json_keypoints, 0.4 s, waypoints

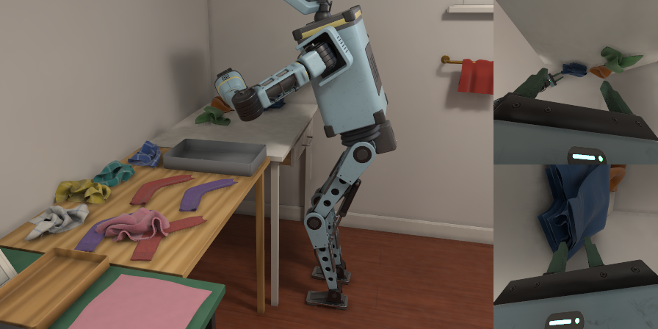R 387 -579 881, 74 -19 -65, 66 4 75, 33. L 446 18 973, 2 -81 -59, 100 2 1, 101. Base. Camera -235 2115 1489, 28 -89 -36, -96 -29 -2
{"right": {"points": [298.2, -556.9, 958.9, 369.3, -580.2, 861.4, 404.3, -578.1, 900.7]}, "left": {"points": [444.1, 115.1, 1043.2, 506.7, 19.0, 973.3, 385.9, 16.8, 972.6]}, "base": [0.0, 0.0, 0.000]}

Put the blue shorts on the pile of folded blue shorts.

{"right": {"points": [287.2, -546.9, 985.2, 349.1, -572.1, 881.5, 390.6, -565.5, 920.5]}, "left": {"points": [444.2, 115.0, 1043.2, 506.8, 18.9, 973.2, 386.0, 16.7, 972.5]}}
